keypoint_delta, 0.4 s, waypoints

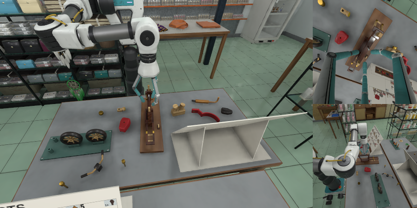R -30 443 486, 0 100 0, 100 0 6, 44, tips 0 -28 200, 25 14 199, -25 14 199. Base. Camera 1411, 0 69 72, 100 0 0

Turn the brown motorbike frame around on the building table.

R500543500496500500505500501t500500500i500500501m500500500
